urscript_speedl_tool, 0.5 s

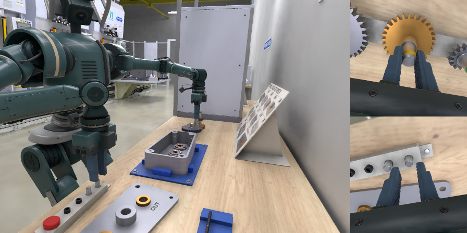R -188 277 489, 0 100 0, 29 0 96, 24. L 121 252 1060, 0 100 0, 28 0 96, 19. Base. Camera 338, 1 24 97, 100 -3 0

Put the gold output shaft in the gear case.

speedl(in_tool([0.000, 0.000, 0.000, 0.00, 0.00, 0.00]), a=5) # right
rq_move(199) # right
speedl(in_tool([0.002, -0.048, -0.135, 0.00, 0.00, 0.00]), a=5) # left
rq_move(255) # left
set_base([0.000, 0.000, 0.000])
